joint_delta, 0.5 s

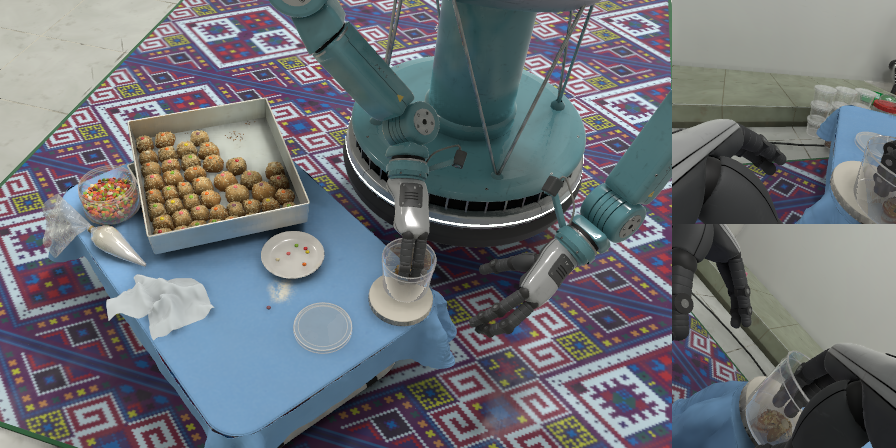R joints 39 8 -101 55 -53 -58 123, 392 -32 31, 27 4 -96, 94 19 27, 39, tips 15 20 125, 21 73 125, 4 74 126. L joints 31 18 -63 41 22 29 65, 420 88 38, 3 -76 -65, -100 -4 0, 92, tips 15 7 124, 21 -100 125, 4 -100 125. Torso joints 24. Camera 1102 39 851, -67 -18 -72, -28 96 2

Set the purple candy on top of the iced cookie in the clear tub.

R513546518606571506409501t499499500i500499500m500500500 L500500500500500500500499t500500500i500500500m500500500
